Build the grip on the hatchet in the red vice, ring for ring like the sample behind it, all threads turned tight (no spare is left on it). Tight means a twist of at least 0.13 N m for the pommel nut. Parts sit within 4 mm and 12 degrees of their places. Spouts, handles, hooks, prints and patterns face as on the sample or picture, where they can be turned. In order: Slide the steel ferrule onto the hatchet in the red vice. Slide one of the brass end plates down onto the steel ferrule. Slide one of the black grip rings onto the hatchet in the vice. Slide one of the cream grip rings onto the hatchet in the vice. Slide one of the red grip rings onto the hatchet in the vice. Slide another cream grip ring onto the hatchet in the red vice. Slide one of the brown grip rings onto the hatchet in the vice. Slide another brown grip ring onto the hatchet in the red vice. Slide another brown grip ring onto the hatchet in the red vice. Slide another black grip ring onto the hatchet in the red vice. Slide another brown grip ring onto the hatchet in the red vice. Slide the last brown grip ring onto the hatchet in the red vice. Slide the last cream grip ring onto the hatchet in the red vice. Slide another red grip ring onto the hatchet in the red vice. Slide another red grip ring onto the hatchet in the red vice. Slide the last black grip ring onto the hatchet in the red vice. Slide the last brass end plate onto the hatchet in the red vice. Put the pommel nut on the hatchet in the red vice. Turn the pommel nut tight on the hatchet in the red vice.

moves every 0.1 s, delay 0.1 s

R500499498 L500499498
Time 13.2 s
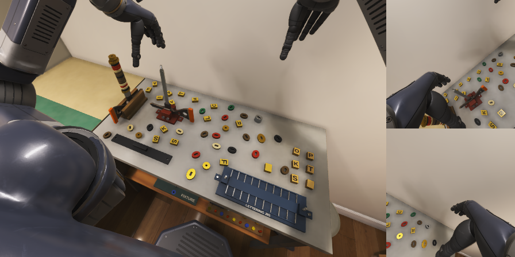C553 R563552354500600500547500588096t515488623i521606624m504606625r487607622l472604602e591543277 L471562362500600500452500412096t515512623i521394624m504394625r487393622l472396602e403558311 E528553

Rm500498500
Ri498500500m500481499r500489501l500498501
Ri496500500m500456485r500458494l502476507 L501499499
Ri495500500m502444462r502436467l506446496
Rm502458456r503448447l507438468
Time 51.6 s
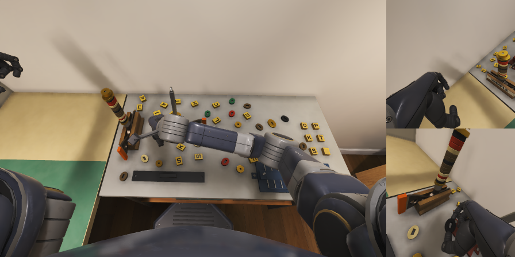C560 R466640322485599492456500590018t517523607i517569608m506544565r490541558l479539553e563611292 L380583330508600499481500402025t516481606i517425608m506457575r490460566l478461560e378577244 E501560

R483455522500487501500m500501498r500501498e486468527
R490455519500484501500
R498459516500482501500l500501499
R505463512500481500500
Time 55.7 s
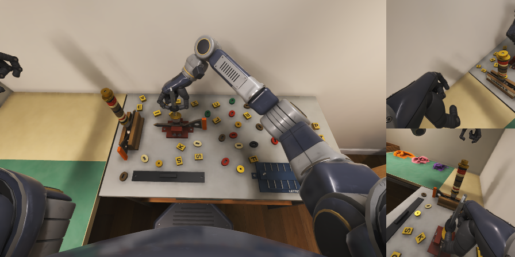C560 R485627339499592461400501505019t517523607i517569608m506545563r490543556l478542551e564593306 L380582330508600499481500402025t516481606i517425608m506457575r490460566l478461560e378577244 E501560

R501520499
R501512499
hold
R501501499
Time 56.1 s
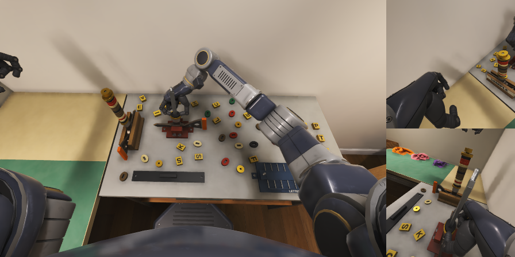C560 R485634339498592461400500505019t517523607i517569608m506545563r490543556l478542551e563597304 L380582330508600499481500402025t516481606i517425608m506457575r490460566l478461560e378577244 E501560

Ri501493497
Rt500506498i501492497
Rt500505498i501494498 L502499499
R501500500t500502500i500498500 L509500497t500499500
R501500503t500499500i500501500 L518501494
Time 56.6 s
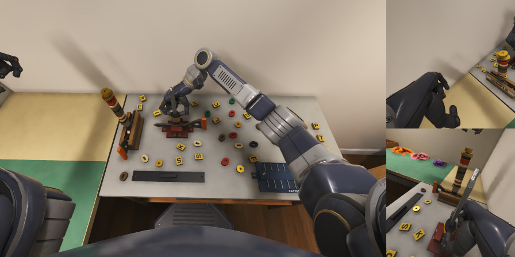C560 R485634339498592461400500505019t517523607i517569608m506545563r490543556l478542551e563597304 L380582330508600499481500402025t516481606i517425608m506457575r490460566l478461560e378577244 E501560

R502499510t499498500i499502500 L531503490
R503497520501501500500t499496500i500504500 L542504487499501499500
R509490528501505500500t498495500i499506500m500500501r500500501l500500501 L548505485e504510492
R517482529502510500500t499493501i499508501m500499505r500498503l500500503 L550505484500501499500e504509492
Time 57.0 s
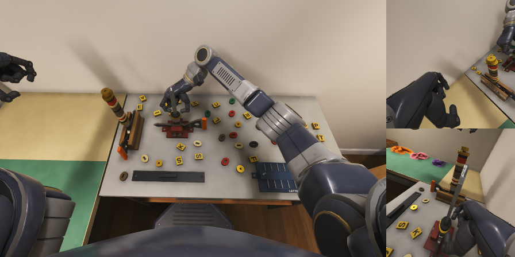C560 R486634344499592461400501505022t517521607i517571608m506545563r490543556l478542551e561594306 L392584326509600498480500402024t516480606i517425608m506457575r490460566l478461560e379581242 E501560

R531480515503513500500t499495501m500498507r500498506l500499503 L552505483e504510496
R543481499504513500500m500498508r500499504l501498505 L552505483500502499500e503509501
R550483491503512500500m500500506l501499503 L551507486e503507505
R550484489503512499500r500500502 L551509489500501499500e502506509
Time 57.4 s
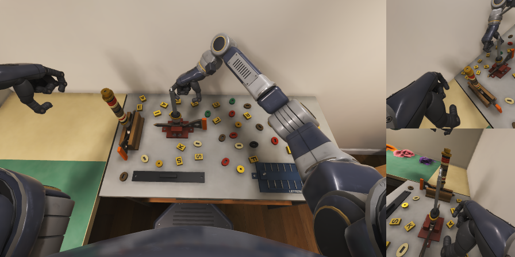C560 R498627351492594466403500522031t516514608i516578609m506543570r490541561l478540555e572594304 L415587319509600498478500402024t516480606i517425608m506457575r490460566l478461560e381585239 E501560

R548484489502512499500m500501502l500500502 L550513491500501499500e502506513
R548484489502512499500r500500502 L549515493499501499500e502505519
R549484490502512499500m500500501r500500502 L549517496499501499500e502504524
R548484489502512499500r500500502l501500501 L549519499500502499500e504505529
